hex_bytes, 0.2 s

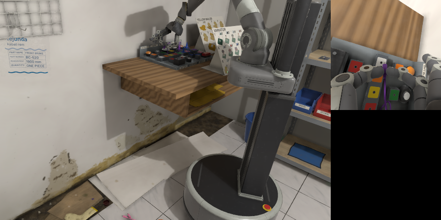R 21 375 1681, -47 85 -24, -82 -32 47, 4, tips 0 -17 158, 30 95 176, 0 10 161, -30 94 176. Base. Camera 1351, 3 45 89, 100 -7 0

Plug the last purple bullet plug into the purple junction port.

66E87C5DD67D6557C9FFF8008008008007F080E8008008008007F980E800800800
